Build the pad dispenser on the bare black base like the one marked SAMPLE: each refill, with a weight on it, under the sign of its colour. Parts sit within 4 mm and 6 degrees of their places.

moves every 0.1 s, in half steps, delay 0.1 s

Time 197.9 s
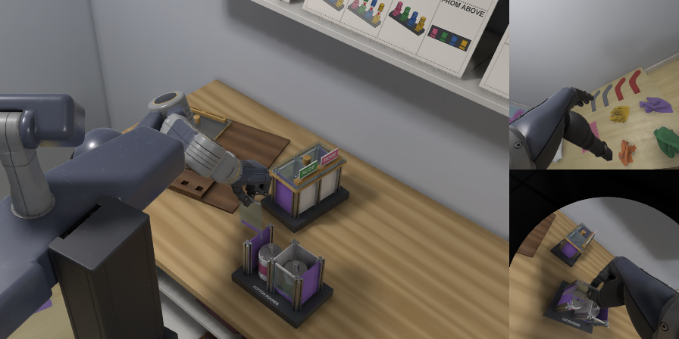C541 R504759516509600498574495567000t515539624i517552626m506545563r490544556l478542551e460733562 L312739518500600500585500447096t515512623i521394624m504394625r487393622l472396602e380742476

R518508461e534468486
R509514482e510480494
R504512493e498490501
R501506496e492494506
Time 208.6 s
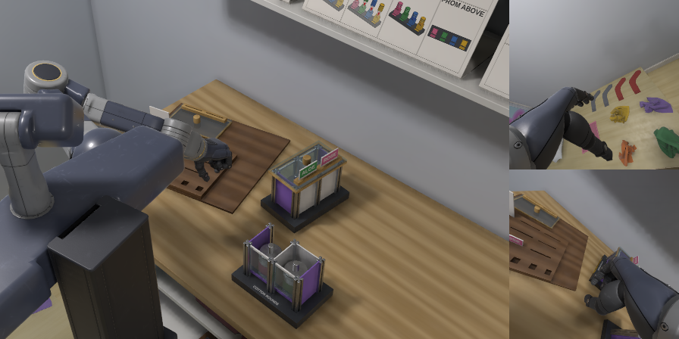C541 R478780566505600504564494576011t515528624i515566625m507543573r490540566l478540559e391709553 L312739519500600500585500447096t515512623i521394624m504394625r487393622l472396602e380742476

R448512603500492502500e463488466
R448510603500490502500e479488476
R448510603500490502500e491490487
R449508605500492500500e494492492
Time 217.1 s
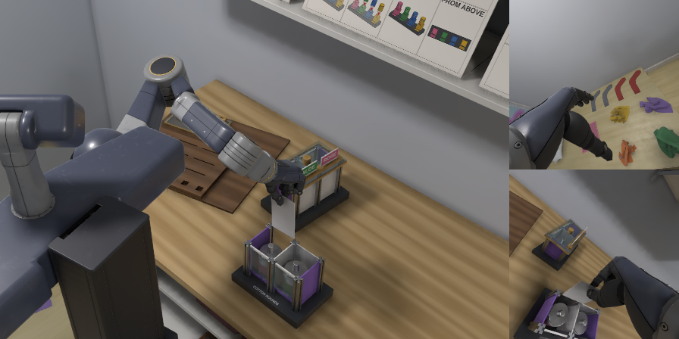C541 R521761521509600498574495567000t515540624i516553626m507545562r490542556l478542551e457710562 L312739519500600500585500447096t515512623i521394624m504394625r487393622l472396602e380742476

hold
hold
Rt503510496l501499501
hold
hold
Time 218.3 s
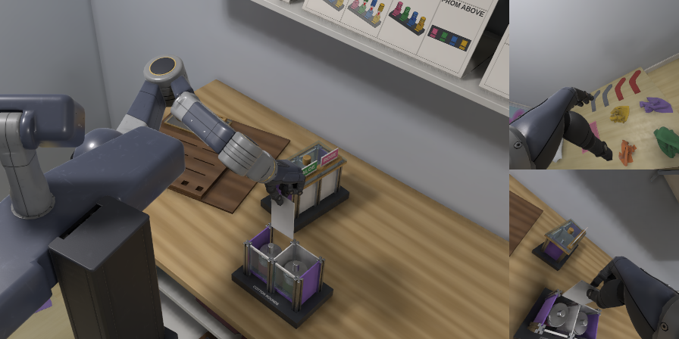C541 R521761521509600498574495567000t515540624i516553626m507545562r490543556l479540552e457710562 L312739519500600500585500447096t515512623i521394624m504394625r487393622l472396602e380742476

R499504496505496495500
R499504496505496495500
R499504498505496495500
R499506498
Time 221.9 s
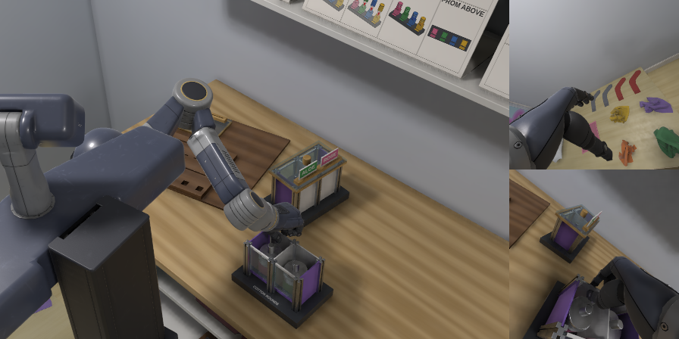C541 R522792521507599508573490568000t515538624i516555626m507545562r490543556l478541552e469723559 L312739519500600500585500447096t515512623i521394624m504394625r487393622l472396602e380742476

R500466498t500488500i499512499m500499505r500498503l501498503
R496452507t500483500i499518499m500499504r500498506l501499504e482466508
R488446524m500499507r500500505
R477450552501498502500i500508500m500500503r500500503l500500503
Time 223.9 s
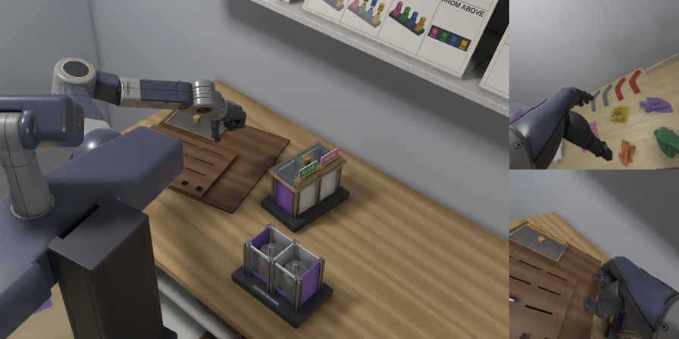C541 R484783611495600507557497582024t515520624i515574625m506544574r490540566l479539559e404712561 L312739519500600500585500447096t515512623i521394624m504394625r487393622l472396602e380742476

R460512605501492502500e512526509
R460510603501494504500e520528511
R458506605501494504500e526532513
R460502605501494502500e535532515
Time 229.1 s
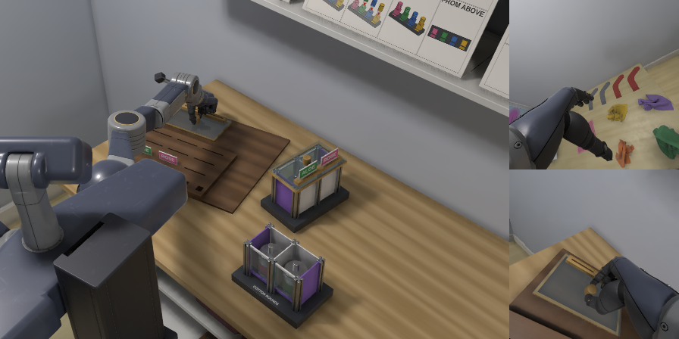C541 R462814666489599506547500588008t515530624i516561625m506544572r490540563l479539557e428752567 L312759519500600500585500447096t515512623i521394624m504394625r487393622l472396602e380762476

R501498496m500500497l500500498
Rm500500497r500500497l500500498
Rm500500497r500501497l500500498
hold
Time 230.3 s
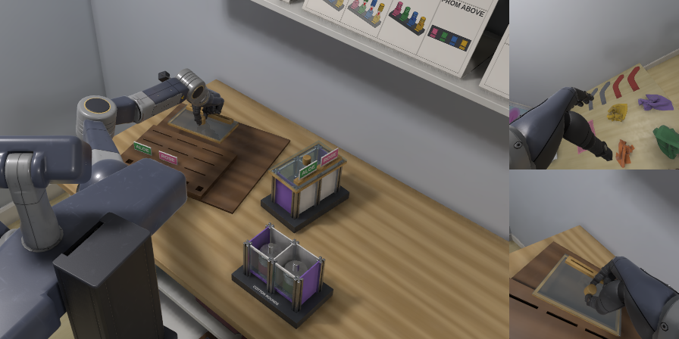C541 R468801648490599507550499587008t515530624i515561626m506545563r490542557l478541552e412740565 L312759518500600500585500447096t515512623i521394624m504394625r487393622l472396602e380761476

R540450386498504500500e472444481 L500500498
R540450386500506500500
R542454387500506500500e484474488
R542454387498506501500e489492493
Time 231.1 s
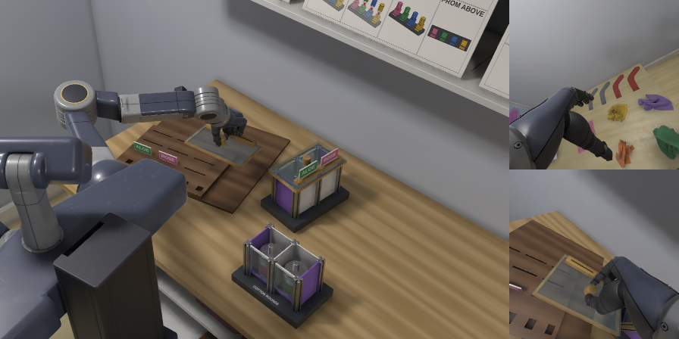C541 R486782600490599508556499583008t515530624i515561626m506545563r490542556l478542551e403726559 L312759519500600500585500447096t515512623i521394624m504394625r487393622l472396602e380761476

R547470384498506500500e544534523
R548476382500506500500e560530525
R548480382500506502500e578528525
R548482380500506502500e589516522
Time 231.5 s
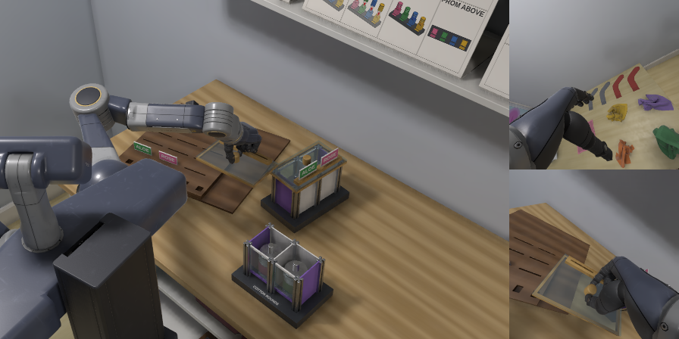C541 R495777575491599508560499580008t515530624i515561626m506545563r490542556l478542551e412731564 L312759519500600500585500447096t515512623i521394624m504394625r487393622l472396602e380761476

R548486380500506500500e598500514
R546490382500506500500e606496506
R544494381500506502500
R544498381500506502500
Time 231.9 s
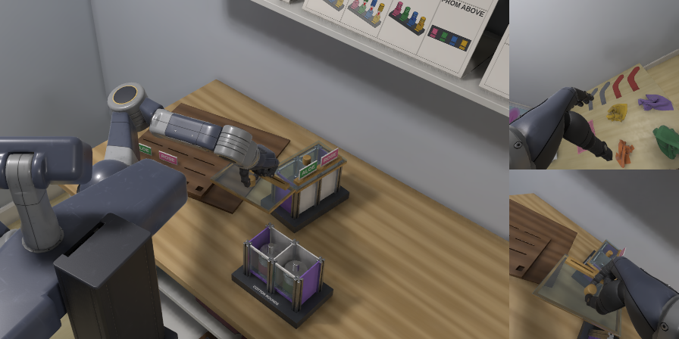C541 R506774549491599508564499577008t515530624i515561626m506545563r490542556l478542551e433732567 L312759519500600500585500447096t515512623i521394624m504394625r487393622l472396602e380761476

R546500382500504500500e621472468
R546502382498504500500
R543502385500504500500
R539506392500504500500
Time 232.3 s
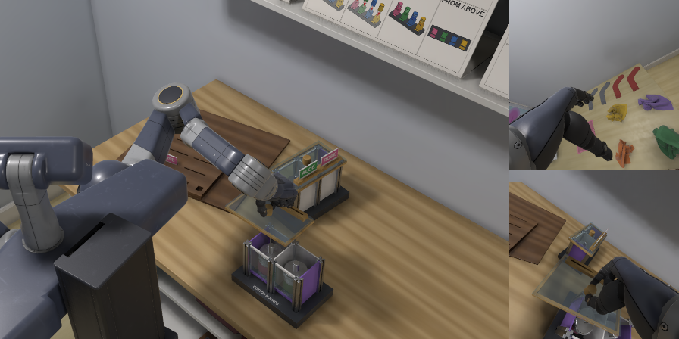C541 R515775524491599508567500575008t515530624i515561626m506545563r490542556l478542551e461728560 L312759519500600500585500447096t515512623i521394624m504394625r487393622l472396602e380762477

R533508409498504500500
R526510430
R515512454500502500500
R508516475e518498484
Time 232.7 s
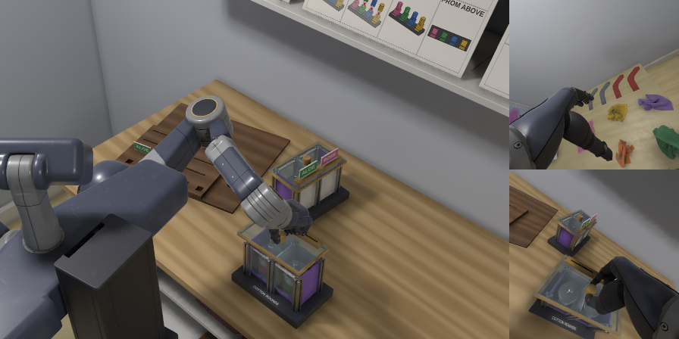C541 R521777508491599508568500573008t515530624i515561626m506545563r490542556l478542551e480728549 L312759518500600500585500447096t515512623i521394624m504394625r487393622l472396602e380761477

R502514490e503492495
Re498494500
R500500498
hold
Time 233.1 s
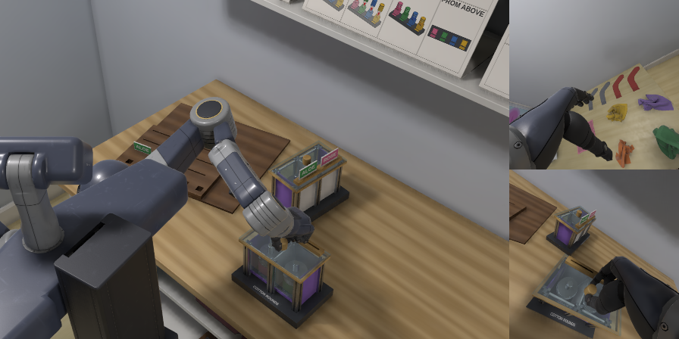C541 R522780505491599509568500573008t515530624i515561626m506545563r490542556l478542551e482727547 L312759519500600500585500447096t515512623i521394624m504394625r487393622l472396602e380761476

hold
hold
hold
R500498498
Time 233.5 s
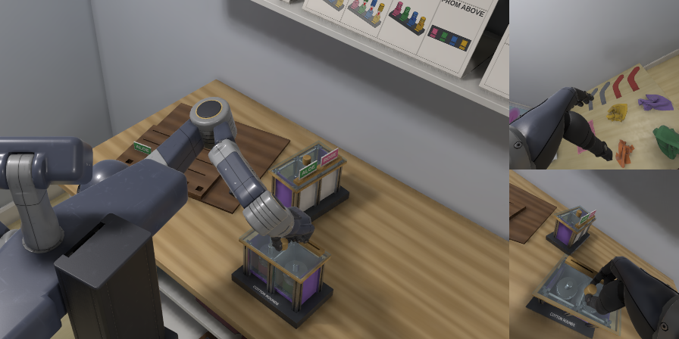C541 R523780505491599508568500573008t515530624i515561626m506545563r490542556l478542551e482728547 L312759519500600500585500447096t515512623i521394624m504394625r487393622l472396602e380761476

R500500500
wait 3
Rr499501500l501499501
hold
hold
Rl501499501
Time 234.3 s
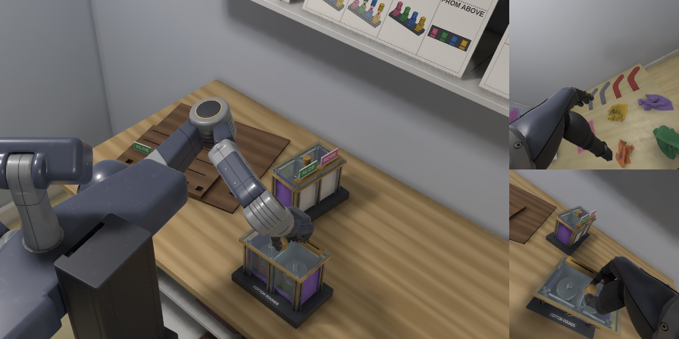C541 R523780506491599508568500573008t515530624i515561626m506545563r490543556l479541552e482728547 L312759519500600500585500447096t515512623i521394624m504394625r487393622l472396602e380761476

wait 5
R499500496505502497500
R497502495508504494500
R497502495
hold
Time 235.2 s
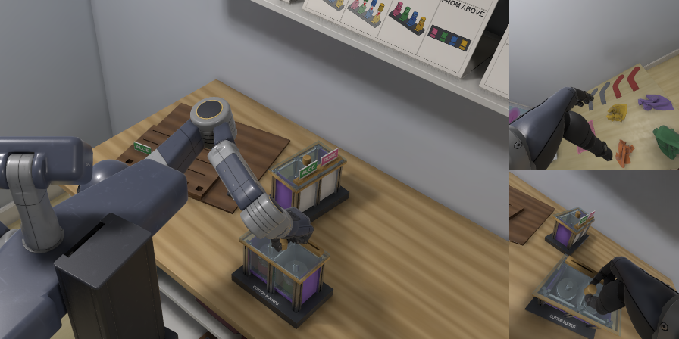C541 R522780505494599511569496572008t515530624i515561626m506545563r490543556l479540552e483727546 L312759519500600500585500447096t515512623i521394624m504394625r487393622l472396602e380761476

hold
hold
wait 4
R500500498
R500504498
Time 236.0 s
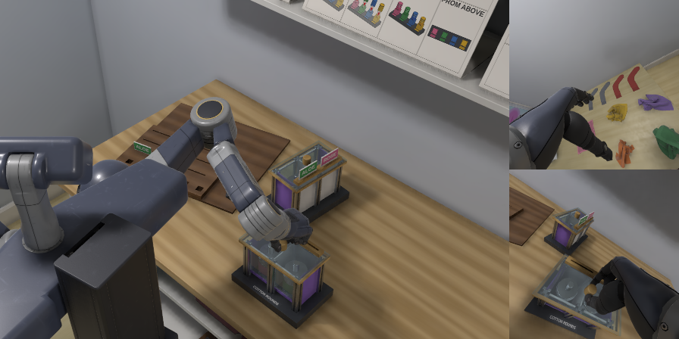C541 R522781505494599512570496572008t515530624i515561626m506545563r490543556l479540552e483727546 L312759519500600500585500447096t515512623i521394624m504394625r487393622l472396602e380761476

R500508498
R501510496
R501510496
R500506498
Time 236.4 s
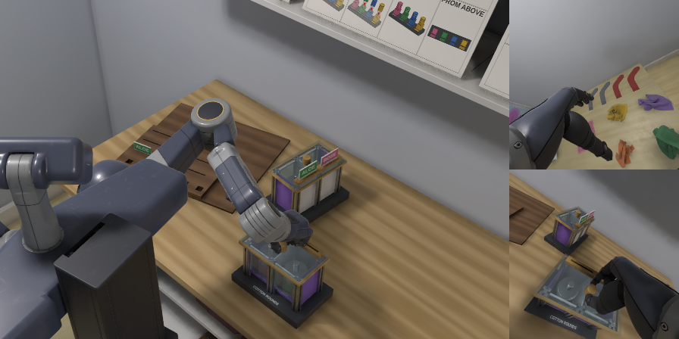C541 R522782505494599512570496572008t515530624i515561626m506545563r490543556l479540552e483728546 L312759519500600500585500447096t515512623i521394624m504394625r487393622l472396602e380761476

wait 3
R501502496t500507498i501493498l500499501
Rt500499500i500499500l500500501
Rt500498500i500502500l500501500
R499500498t500497500i500503500l500501500
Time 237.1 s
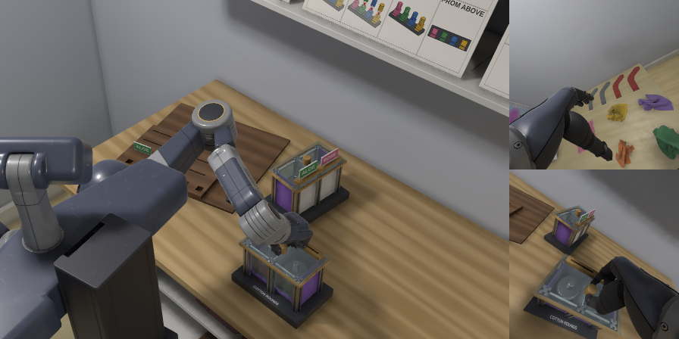C541 R522783505494599512570496572009t515529624i515562626m506545563r489543556l478540553e483729546 L312759519500600500585500447096t515512623i521394624m504394625r487393622l472396602e380761476

R499492498t500497500i500504500
R500480498t500494500i499508500m500500502r500499502l500500501
R500474498t500497500m500498507r501497504l500500503
R501474496i500504499m500499504r500499503l501498505
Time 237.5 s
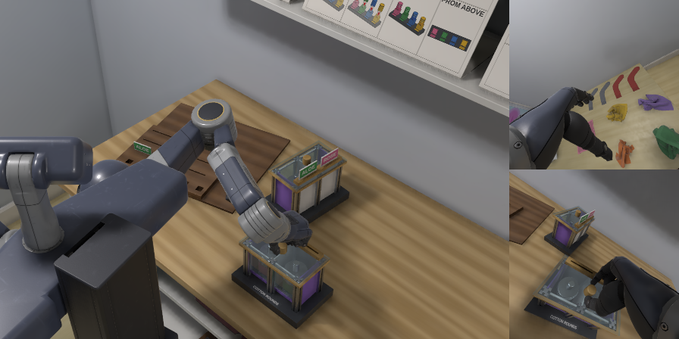C541 R522782505494599512570496572016t515525624i515567626m506545563r489543557l478541553e483728546 L312759519500600500585500447096t515512623i521394624m504394625r487393622l472396602e380761476

R501480496m500499506r500497504e500500500
R500484498m500500505r500498504l501500502
R500492498m500500505l501500502
Rr500500502
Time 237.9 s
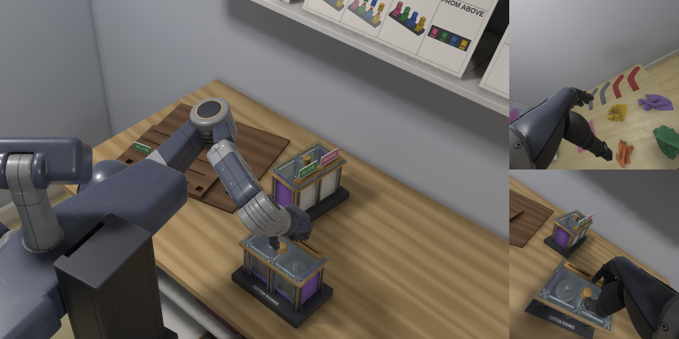C541 R522777505494599512570496572019t515524624i515571625m506544570r490540561l478539557e482728547 L312759519500600500585500447096t515512623i521394624m504394625r487393622l472396602e380761476

Rm500500502r500500502
Rl500500501
R500498500t500504500i500497500r500501502l500500501
R492494508
R481490520500498500500i500497500
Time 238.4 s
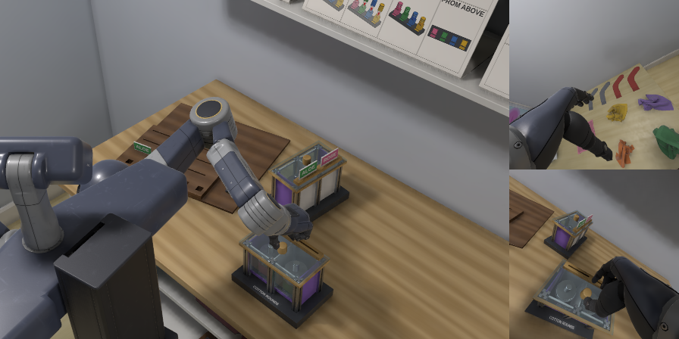C541 R522777506494599512570496572018t515524624i515570625m506543574r490539565l479539559e482727547 L312759519500600500585500447096t515512623i521394624m504394625r487393622l472396602e380761476

R465494543t501500500i499500500
R450504562500496500500t500504499i500496499m500500499r500500499l500500499
R438512577498496500500t500501500i500498500m500500501r500501500l501500500e396498563
R431518586498496500500t500502500i500498500m499500500r500500499e371498565
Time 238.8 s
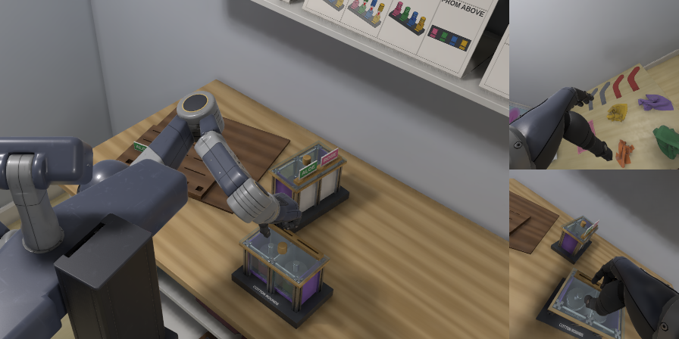C541 R515776515494599511568496573013t515528624i515568625m506543574r490540566l479539559e472728554 L312759518500600500585500447096t515512623i521394624m504394625r487393622l472396602e380761476

R428520589498494500500t501507499i501494499m500500498r500500498l500500498e359512556
R428522589498494500500t500501500i500499500m500501500r500500501l500500501e350526541
R428522589498494500500t500505499i500495499m500500499r500500499l500500499e337532526
R428522589498494500500t499495501i499503501m500500502r500500501l500500501e330536505
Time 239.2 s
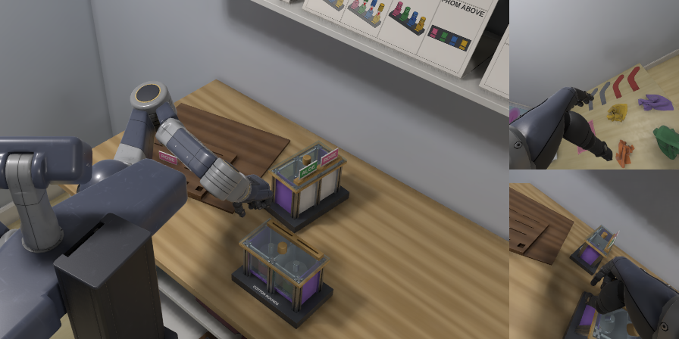C541 R501780532495599509566497575006t516532623i516564624m506543573r490540565l479539558e442730566 L312759519500600500585500447096t515512623i521394624m504394625r487393622l472396602e380761476

R428524589499492498500e331538483
R428524589499492498500r500500501e338538462
R428522589498492500500e350536447
R428522591496492499500e364536433
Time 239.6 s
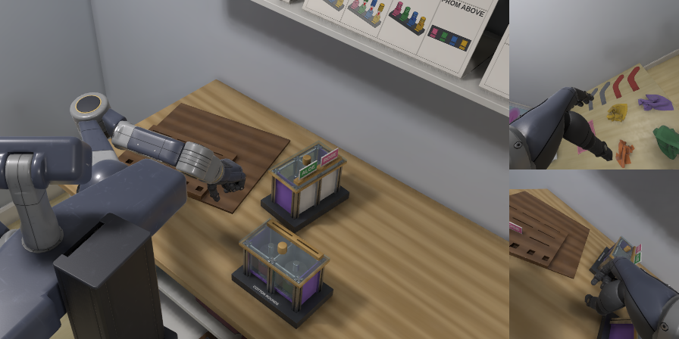C541 R484786554496600507562497579011t515528624i515566625m506543574r490540566l478539559e407738563 L312759519500600500585500447096t515512623i521394624m504394625r487393622l472396602e380761476

R428522591497494497500e385534424
R428522591499494498500e407528426
R428522591498492500500e426526434
R428520591498492500500e444522443
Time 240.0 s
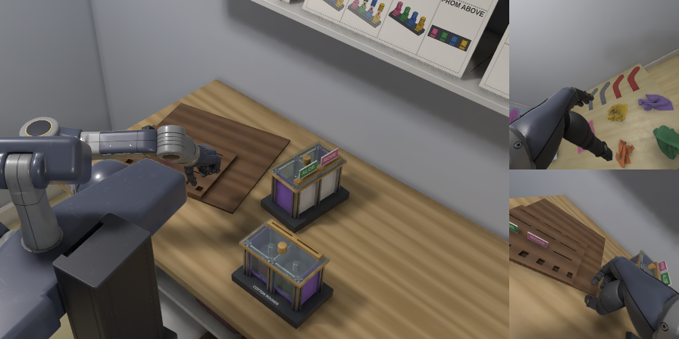C541 R468791574497600504558499582012t515528624i515566625m506543574r490540566l478539559e382745548 L312759519500600500585500447096t515512623i521394624m504394625r487393622l472396602e380762476

R428522589499494498500e461520451
R428520589499494498500e472518462
R427518589498494500500e480516472
R428518589500494500500e488516483
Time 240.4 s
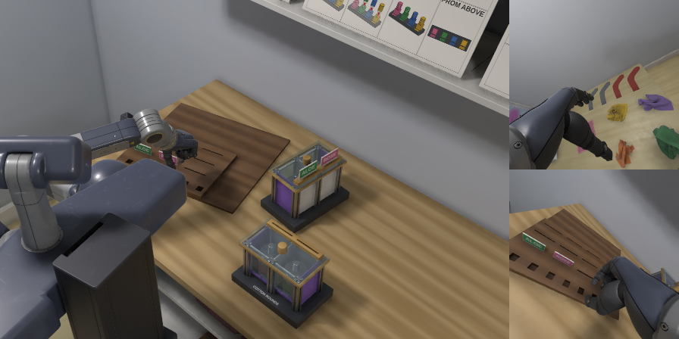C541 R452796594498600501553500585012t515528624i515566625m506543574r490540566l478539559e372749537 L312759519500600500585500447096t515512623i521394624m504394625r487393622l472396602e380761476

R428518589500494498500e498516493
R429518588499496498500e502514500
R435516581500496498500e508514508
R444514569500496500500e510512511
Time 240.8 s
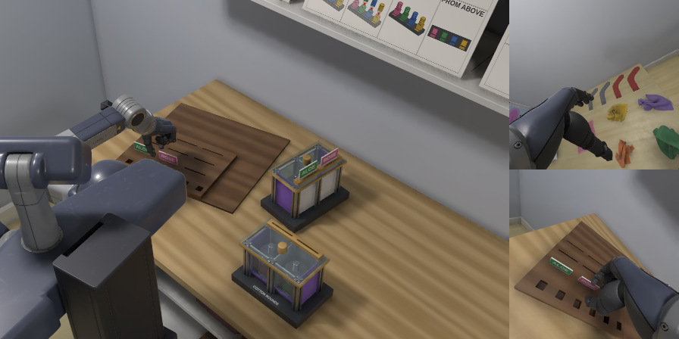C541 R436801614499600499549501587012t515528624i515566625m506543574r490540566l478539559e371752535 L312759519500600500585500447096t515512623i521394624m504394625r487393622l472396602e380762476

R456512553e510510511
R468512537
R480512522
R489512510
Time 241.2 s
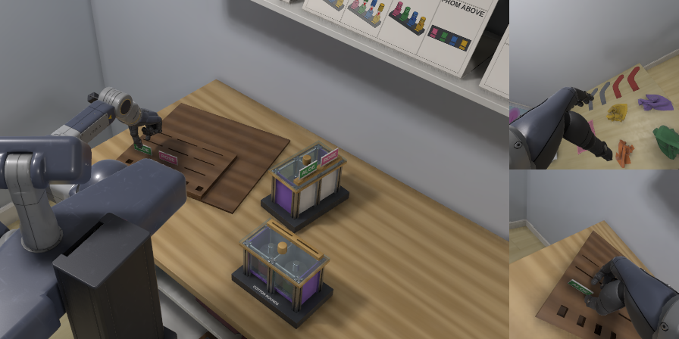C541 R425804627499600499548501588012t515528624i515566625m506543574r490540566l478539559e374755538 L312759519500600500585500447096t515512623i521394624m504394625r487393622l472396602e380762476

R497506503
R500500498500498500500
hold
hold
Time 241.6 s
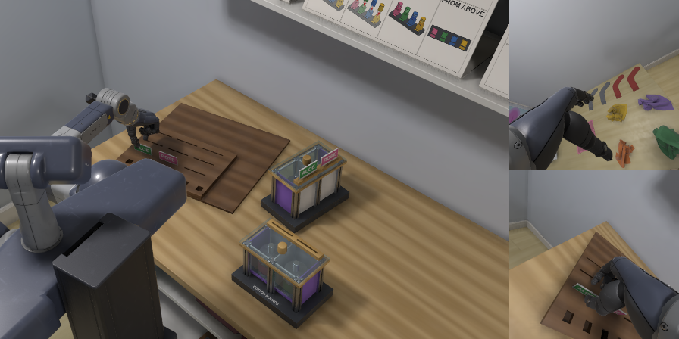C541 R424806629499600499547501588012t515528624i515566625m506543574r490540566l478539559e374756538 L312759519500600500585500447096t515512623i521394624m504394625r487393622l472396602e380762476

hold
hold
hold
R500496498
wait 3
R501508496502500499500t500505500i500495500
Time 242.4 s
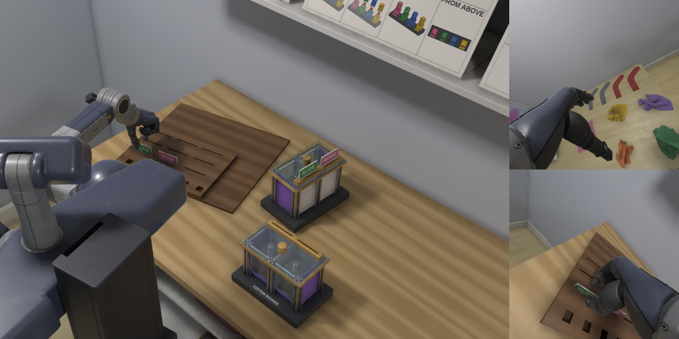C541 R424806629499600499547501588012t515528624i515566625m506543574r490540566l478539559e374756538 L312759519500600500585500447096t515512623i521394624m504394625r487393622l472396602e380762476

R503518497
R500522498t500505500i500495500
R500522498t500504500i500495500
R501516496t500504500i500495500
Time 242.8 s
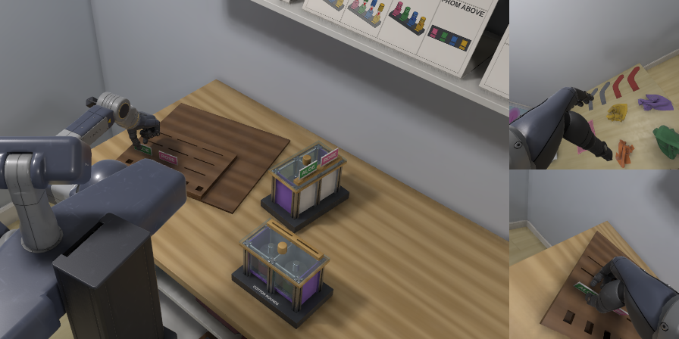C541 R424809629500600500547500588006t515532624i515562625m506543574r490540566l478539559e374758538 L312759519500600500585500447096t515512623i521394624m504394625r487393622l472396602e380762476

R500506498t500504500i501495500
Rt500504500i501494500
R500498498t500505500i501495500
Rt500505500i500495500
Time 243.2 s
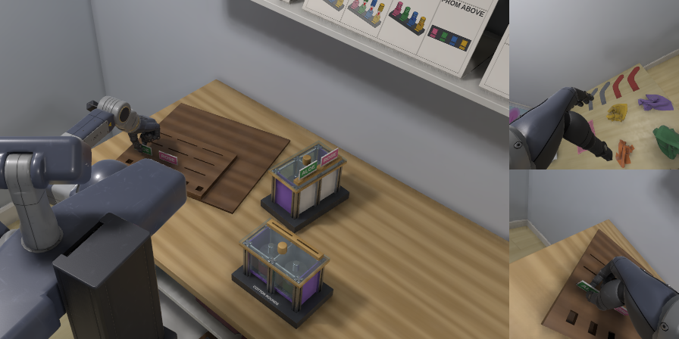C541 R424812629500600500547500588000t515537624i516556626m506543574r490540566l478539559e374760538 L312759519500600500585500447096t515512623i521394624m504394625r487393622l472396602e380762476

Rt500501499i500498499
Rt501504498i501493497m500500499r500500499
Rt501509496i502490496m500500497r500500497l501500497
Rt501512496
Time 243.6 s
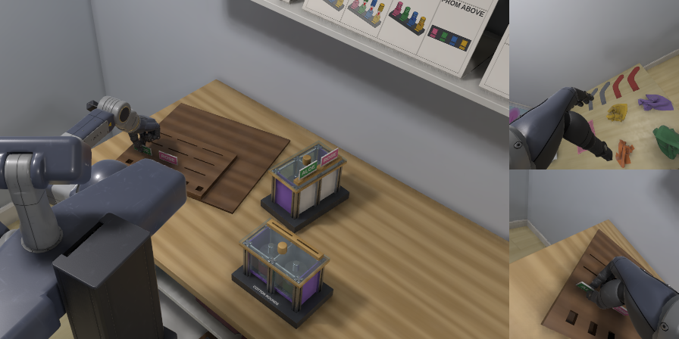C541 R424812629500600500547500588000t515537625i517552626m506543574r490540566l478539559e375760538 L312759519500600500585500447096t515512623i521394624m504394625r487393622l472396602e380762476

Rt501513496i501494497m500500497r500500497
Rt501511496i501494497m500500497r500500497l501500498
Rm500500497l501500498
R501490496i501494497m500500497r500500497l500500498
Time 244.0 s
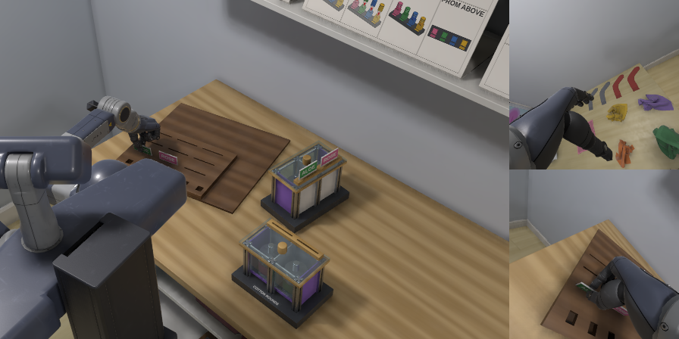C541 R424812629500600500547500588000t515537624i517550625m506544570r490540562l479539556e375760538 L312759519500600500585500447096t515512623i521394624m504394625r487393622l472396602e380762476

R501474496m500500497r500500497l500500498e499484504
R501450494e495470503
R506428491500502500500m500500497r500501498l500501498e497464505
R522420479e494462501
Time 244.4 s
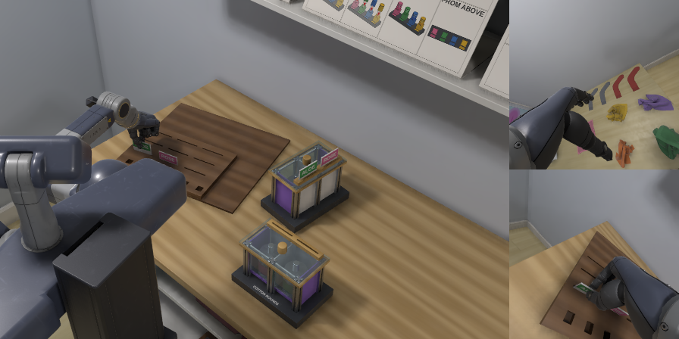C541 R424807629500600500547500588000t515537624i517550625m506544567r491540559l479539554e374756538 L312759519500600500585500447096t515512623i521394624m504394625r487393622l472396602e380762476

R543424461500504498500e496462501
R561440443m500501498r499501499l500501499e496468499
R575458428500506498500e498474500
R580474417499506498500e501480502
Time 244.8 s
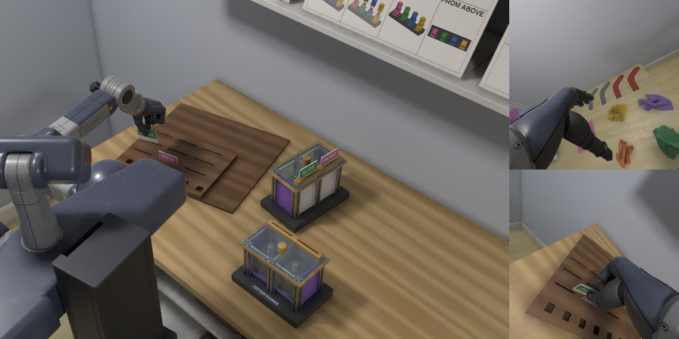C541 R432791621501600500549499587000t515537624i517550625m506544564r490541557l479541552e373748538 L312759519500600500585500447096t515512623i521394624m504394625r487393622l472396602e380761476

R581480413499506498500i501495498r500501499l500501499e503482505
R582482411499508498500e506484510
R580484411499508498500e511488515
R580484411499508496500e518488521
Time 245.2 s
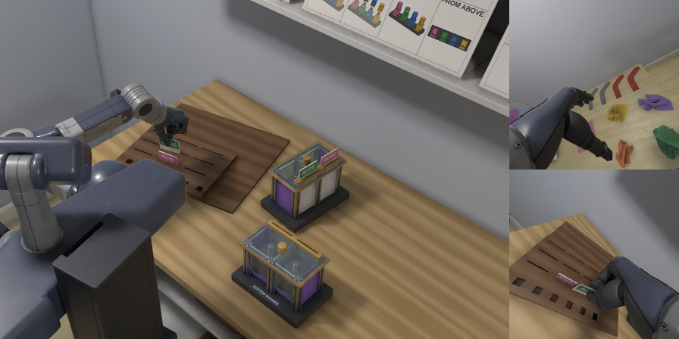C541 R450787603502600500554499584000t515537624i517550625m506545563r490542556l478542551e373744539 L312759519500600500585500447096t515512623i521394624m504394625r487393622l472396602e380762476

R580484411499508496500e522482526
R578484410499508498500
R576484410499508498500
R576482410501508496500e549478543
